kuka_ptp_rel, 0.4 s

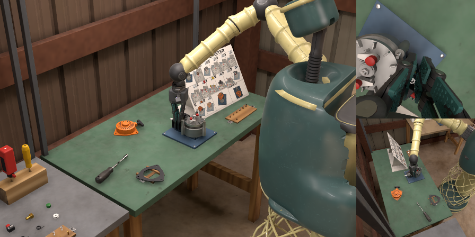R joints 118 31 43 105 -72 -55 -50, 727 -143 108, 0 0 -100, 95 32 0, 9. Torso joints 707. Base. Camera -510 1472 1279, 53 -69 -50, -79 -61 0

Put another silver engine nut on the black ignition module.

PTP_REL {A1 0.48, A2 -0.65, A3 -0.63, A4 -0.63, A5 1.19, A6 0.01, A7 9.72}
GRIP(0.2)
SET_torso({t1 -1.2})
